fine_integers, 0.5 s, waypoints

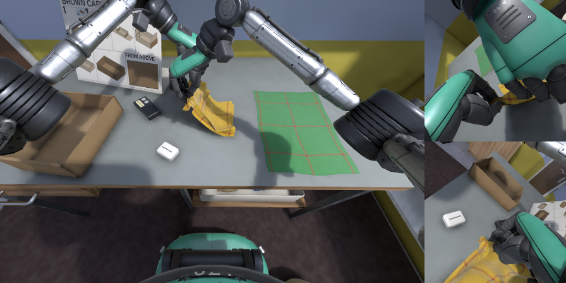R 518 68 923, 0 2 -100, 1 100 2, 0, tips 11 51 119, 22 54 125, 3 60 126, -12 51 122, -28 53 109. L 630 58 927, 1 0 -100, 2 100 0, 0, tips 16 -45 121, 16 -60 125, 3 -57 125, -12 -53 121, -27 -54 110. Base. Head 0 44. Camera 167 0 1218, 56 0 -83, 0 -100 0
51832,6808,92319,146,31408,242,0,1071,5134,11940,2156,5439,12463,311,5980,12646,-1238,5142,12205,-2776,5333,10948,62958,5842,92668,271,31310,2,0,1622,-4486,12100,1598,-5982,12511,305,-5748,12472,-1242,-5292,12133,-2723,-5442,10963,0,0,0,7,7672

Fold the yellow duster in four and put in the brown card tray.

51236,6925,98356,72,31421,237,0,1940,7427,10524,1924,3591,11540,452,4661,12074,-1230,5162,12183,-2764,5398,10948,62372,5929,98747,281,31321,105,0,2008,-7255,10497,1956,-3794,11610,421,-4812,12032,-1239,-5262,12120,-2734,-5480,10963,0,1,0,1,7670
